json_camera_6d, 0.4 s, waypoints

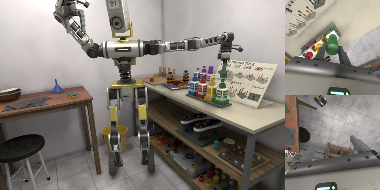R -357 -345 966, 5 95 29, 84 12 -52, 110. L 522 -151 1159, 4 95 29, -37 29 -88, 39. Base. Camera 1231, -4 -95 -30
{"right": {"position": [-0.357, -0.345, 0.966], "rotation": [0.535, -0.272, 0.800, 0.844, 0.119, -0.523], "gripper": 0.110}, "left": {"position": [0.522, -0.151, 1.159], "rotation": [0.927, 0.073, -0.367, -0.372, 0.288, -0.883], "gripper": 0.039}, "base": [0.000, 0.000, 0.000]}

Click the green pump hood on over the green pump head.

{"right": {"position": [-0.357, -0.345, 0.966], "rotation": [0.535, -0.272, 0.800, 0.844, 0.119, -0.523], "gripper": 0.110}, "left": {"position": [0.522, -0.140, 1.163], "rotation": [0.927, 0.073, -0.367, -0.372, 0.288, -0.882], "gripper": 0.029}, "base": [0.000, 0.000, 0.000]}
